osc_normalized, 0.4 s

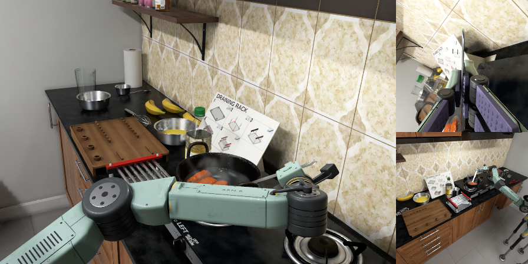R 944 -207 276, 83 53 -19, 18 -56 -81, 1. Base. Camera 194 -540 699, 71 59 -39, 65 -76 4

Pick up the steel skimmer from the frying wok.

[0.022, -0.078, -0.003, 0.176, 0.136, -0.004, 1.00, 0.000, 0.000, 0.000]
